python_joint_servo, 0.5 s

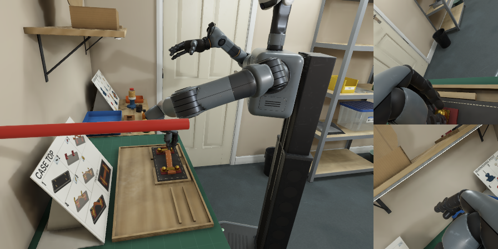R joints 9 81 21 136 -103 53 -75, 459 -118 1330, 35 85 -40, 91 -40 -5, 96, tips 17 -13 122, 29 106 123, 6 107 125, -18 107 121. L joints 64 41 -84 92 109 -51 -67, 472 3 872, 0 1 -100, 43 90 1, 7, tips 18 -36 124, 25 -59 124, 6 -59 125, -13 -41 62. Torso joints 752. Base. Camera 218 1036 1440, 15 -91 -38, -98 -19 5
right.servo_j([0.156, 1.407, 0.361, 2.382, -1.805, 0.918, -1.303])
right.gripper.move(0.096)
right.move_thumb(0.017, -0.013, 0.122)
right.move_index(0.029, 0.106, 0.123)
right.move_middle(0.006, 0.107, 0.125)
right.move_ring(-0.018, 0.107, 0.121)
left.servo_j([1.125, 0.710, -1.464, 1.606, 1.899, -0.887, -1.167])
left.gripper.move(0.007)
left.move_thumb(0.018, -0.036, 0.124)
left.move_index(0.025, -0.059, 0.124)
left.move_middle(0.006, -0.059, 0.125)
left.move_ring(-0.013, -0.041, 0.062)
torso.move(0.752)
base.move(0.000, 0.000, 0.000)

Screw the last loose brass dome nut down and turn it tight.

right.servo_j([0.162, 1.410, 0.354, 2.379, -1.804, 0.915, -1.302])
left.servo_j([1.217, 0.328, -1.454, 1.143, 1.928, -1.558, -2.078])
left.gripper.move(0.000)
left.move_thumb(0.016, -0.042, 0.122)
left.move_index(0.025, -0.056, 0.123)
left.move_middle(0.006, -0.055, 0.124)
